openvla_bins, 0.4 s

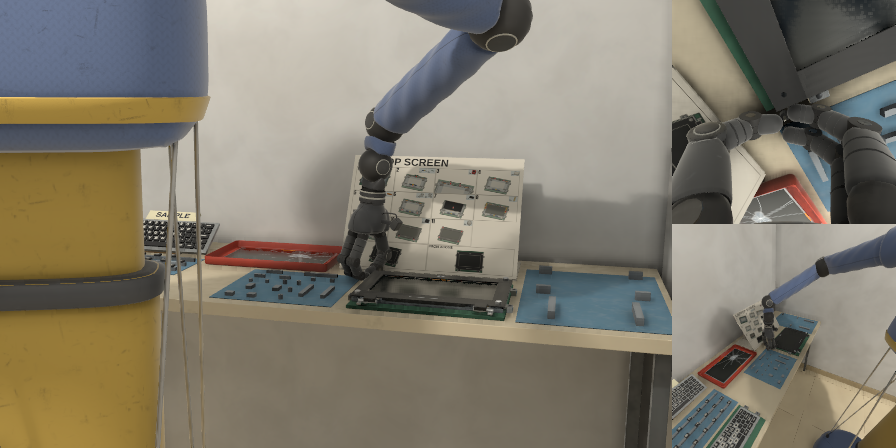R 66 125 1832, -9 98 19, -70 8 -71, 2, tips 0 -13 158, 15 13 160, -15 9 159. Base. Camera 442, 0 -98 -18

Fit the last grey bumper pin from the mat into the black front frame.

128 123 128 128 128 128 0 128 128 128 128 128 128 128 128 128 128 128 128
